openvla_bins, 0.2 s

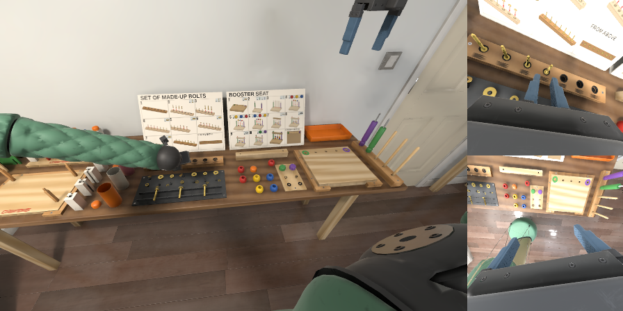R 331 -280 459, 0 75 66, 92 -26 30, 110. L -241 23 816, -7 7 99, 97 -22 9, 22. Base. Camera 618, 0 -75 -66

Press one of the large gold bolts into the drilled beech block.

128 128 128 128 128 128 255 121 133 109 134 123 57 50 128 128 128
